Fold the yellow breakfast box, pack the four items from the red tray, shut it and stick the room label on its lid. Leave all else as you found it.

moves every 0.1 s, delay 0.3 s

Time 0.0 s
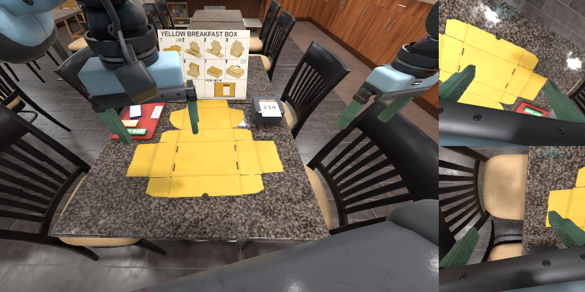C550 R588567323500600500402500479110e634507260 L474553301500600500402500479110e404512271 E487550

hold
B498503495
B494510483
B488518469
B484525458
B482528453
B483526456
B487521465
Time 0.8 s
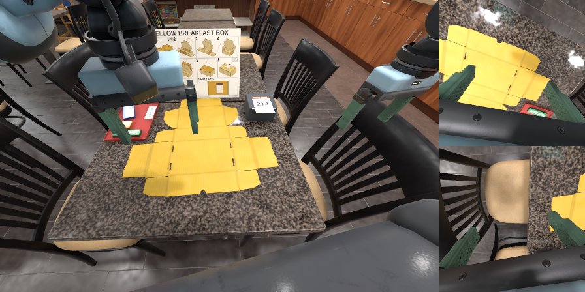C550 R588567323500600500402500479110e634507260 L474553300500600500402500479110e404512271 E487550

B492513478
hold
hold
hold
hold
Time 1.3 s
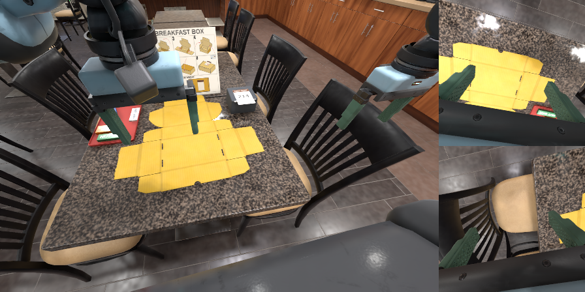C550 R589566323500600500402500479110e635507261 L474553301500600501402500479110e405512272 E487550

hold
hold
hold
hold
R500504500e500503501 L500505500e501522508
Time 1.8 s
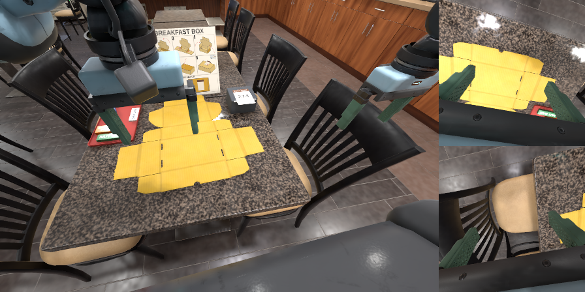C550 R588567323500600500402500479110e634507260 L474553300500600500402500479110e404512271 E487550

R500512500e500510501 L500512500e503548517
R500518501e500517501 L500518501e506557518
R500516500e500517501 L500516500e508550515
R500509499e501512500 L500508499e508537511
Re500503500 Le507520506
hold
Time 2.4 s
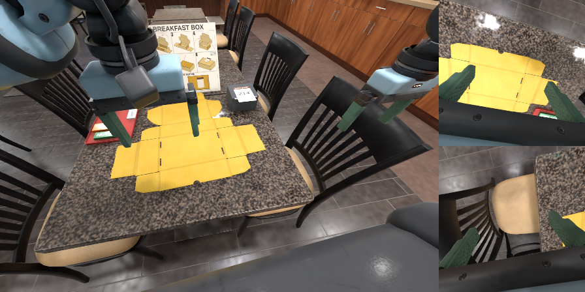C550 R589567321500600500402500480110e634506259 L474554299500600500402500479110e406527276 E487550

R500500500
R500500500
hold
E507496
E526487
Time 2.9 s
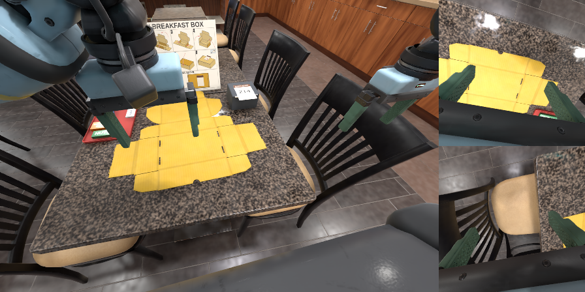C550 R589567321500600500402500479110e635506259 L474553299500600500402500479110e408531278 E487550

E545477
E552474
E538481
hold
hold
hold
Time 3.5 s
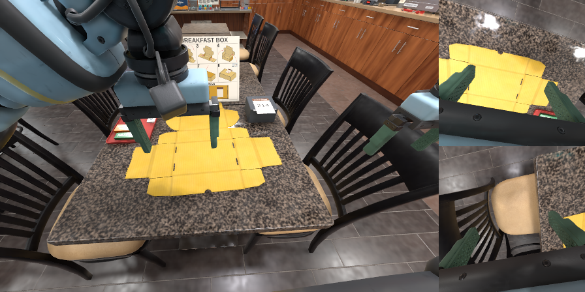C545 R603568303500600500400500497110e637508234 L487555301500600500400500496110e417533292 E497545

hold
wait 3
L501500499
L502501498499499499500
L504501496498498497500
L506502494496497496500e496499499
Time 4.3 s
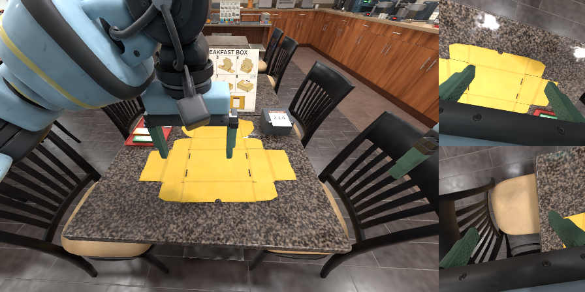C544 R606569298500600500400500501110e637509228 L490555301500600500400500501110e420534295 E500544

L507502492495497495500e496499499
L509502490494495494500e495501499
L511501488492494492500e494503499
L513500486490493491500e494503499
L515500483488491491500e494503499
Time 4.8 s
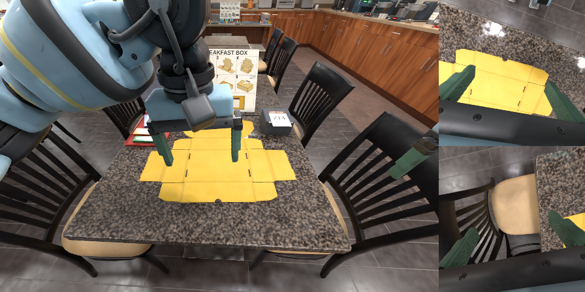C544 R606569298500600500400500501110e637509228 L493557297509599493400508494110e419534295 E500544

L516497481487490490500e495504499
R500500500 L517494480485489489500e491504498
L518492479482487489500e492503498
L519489478480486490500e491504498
L519485477477485490500e492505498
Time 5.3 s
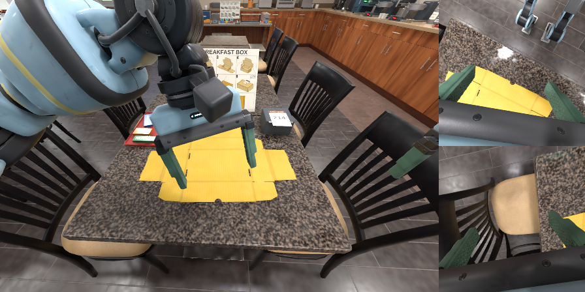C544 R606569298500600500400500501110e637509228 L502555288529592474406522474110e415536294 E500544

L519480479475483490500e489505497
L519476481472482491500e490505497
L518472484469482491500e488504496
L517469489467481492500e488506496
L516466495465480494500e488506496
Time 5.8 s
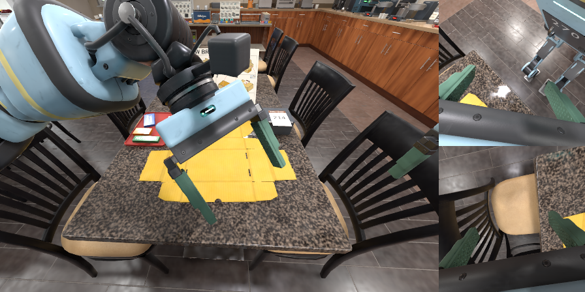C544 R606569298500600500400500501110e637509228 L512546276556567451424517438110e411537293 E500544

L514464500462480495500e489507496
L512463507459480495500e488506495
L510464515457480496500e486506494
L507466524456481497500e489506495
L505470531454481498500e487505494
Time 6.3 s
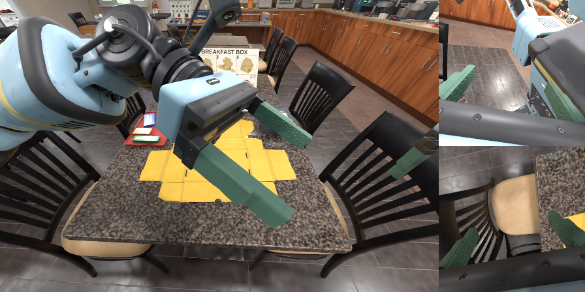C544 R606569298500600500400500501110e637509228 L521527274581522446452471417110e404540291 E500544

L502476539452481498500e488506494
L498483544452482498500e486506493
L494492549451482498500
L490500551450482498500
L487511552450482498500
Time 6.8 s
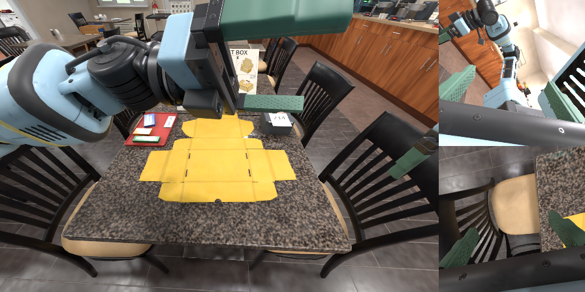C544 R606569298500600500400500501110e637509228 L523512292596483478475412459110e397542288 E500544

L483520552450481497500
L480529549451481497500
L476537545453481498500
L473544539454480498500
L471550531455480498500e491504493
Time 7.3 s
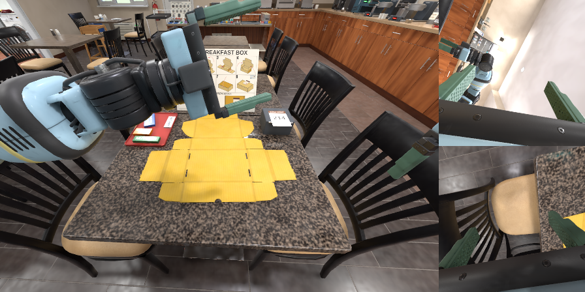C544 R606569298500600500400500501110e637509228 L515520320594483531471414541110e391546284 E500544

L468554524457479498500e489502492
L467555515459479499500
L466556507461479500500
L465556500463479501500
L464553493466479502500e492500493
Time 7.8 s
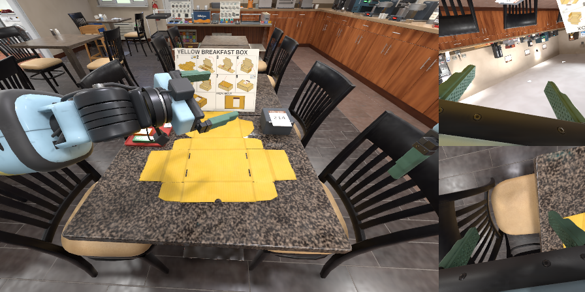C544 R606569298500600500400500501110e637509228 L498547336574522563444470577110e385547279 E500544

L465549488468479503500e492498494
L465545483470480504500e493500494
L467541479473482504500e495501494
L468536476476482505500
L471531475478484506500
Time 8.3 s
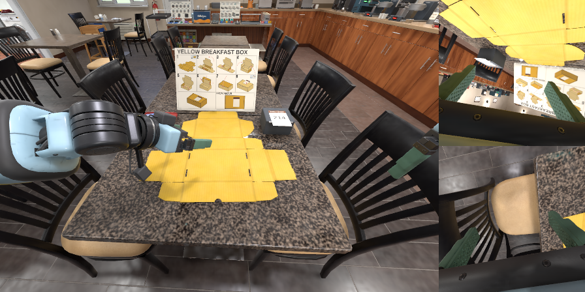C544 R606569298500600500400500501110e637509228 L479575332548565559417512554110e380548275 E500544

L473526475480486506500
L475522476482487506500
L478518477484488506500
L481514479487490506500
L484511482489492505500
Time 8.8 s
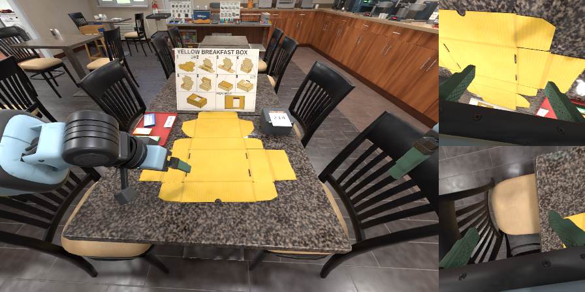C544 R606569298500600500400500501110e637509228 L463592318525589538404518520110e377549272 E500544

L487509485491493504500
L490506488493494503500
L493504491495496503500
L495502495
hold
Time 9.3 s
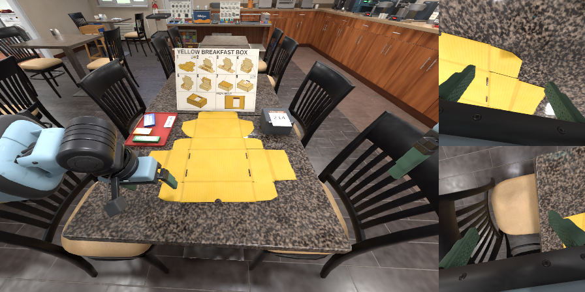C544 R606569298500600500400500501110e637509228 L455597309512597523401512502110e376550270 E500544

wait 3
R501501501
R501503502502499500500
R502505503503497501500
R503507505504496502500e503506496
R505509507505495502500e504507495
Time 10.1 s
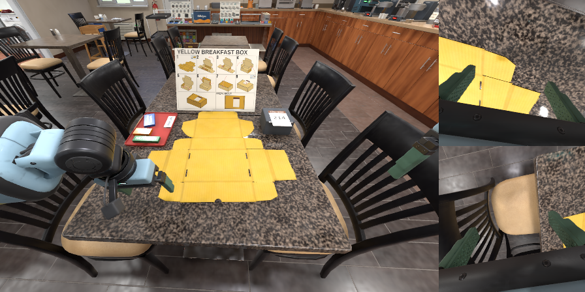C544 R607569299500600500400500501110e638509227 L453598308510597521401511500110e375550270 E500544

R505511509507493501500e505510495
R505513511509492501500e506513494
R504515512510491502500e507515492
R503516513511489502500e507518493
R502518515512488501500e508522493
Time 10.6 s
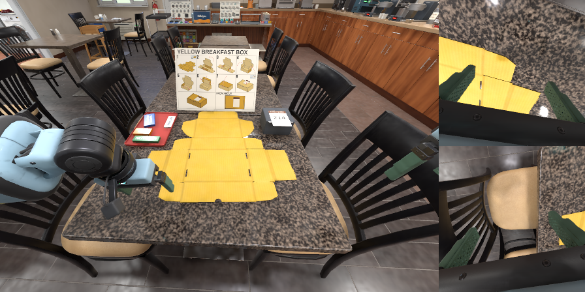C544 R609574302497599510400498491110e640514225 L453598308510597521401511500110e375550270 E500544

R500519516514486501500e507523493
R497520517515484500500e507524493
R494519519517483499500e506527495
R490518521519482499500e505529496
R485516523521482499500e504531497
